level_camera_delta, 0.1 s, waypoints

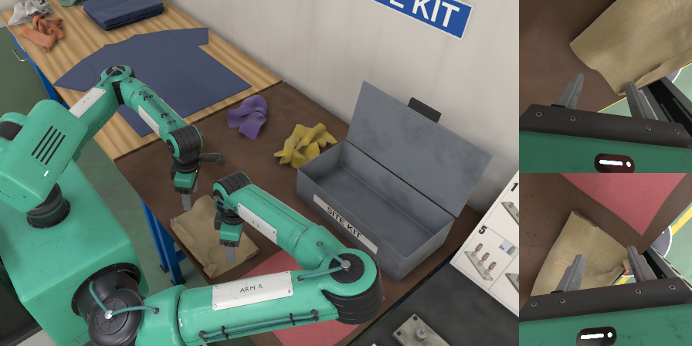R -88 945 656, -6 100 -6, -14 -6 -99, 64. L -218 945 830, -5 100 -5, -12 -5 -99, 64. Base. Camera 1012, -1 71 70, 100 2 0

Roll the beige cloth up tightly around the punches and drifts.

R508500504500518497504 L506500506501518497504 B500500500
